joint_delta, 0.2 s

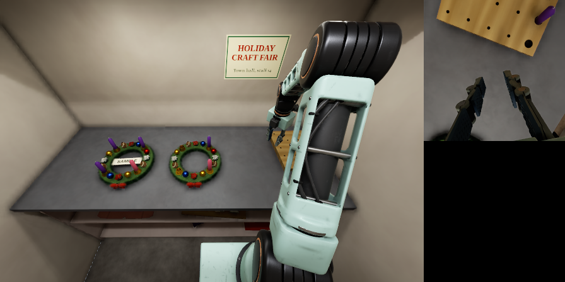R joints 15 34 -2 96 -5 43 38, 552 -180 169, 9 -11 -99, -78 -63 0, 38. Torso joints 389. Base. Camera 1 135 727, 70 0 -72, -1 -100 0

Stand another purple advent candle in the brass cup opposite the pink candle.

R569525509459519530422500 B500500500
